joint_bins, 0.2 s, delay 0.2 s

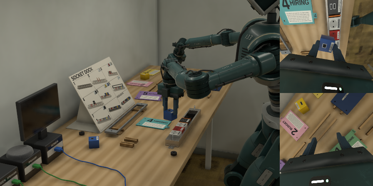R joints 62 65 -69 47 -115 52 38, 523 -700 103, 34 -40 -85, -75 -66 1, 66. L joints 75 32 -84 102 77 -90 129, 441 106 127, 0 0 -100, -87 49 0, 43. Torso joints 431. Base. Camera 259 1702 757, 19 -93 -32, -98 -19 -2

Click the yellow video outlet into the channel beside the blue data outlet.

128 128 128 127 128 128 127 153 128 128 128 128 128 128 128 78 128 122 100 136
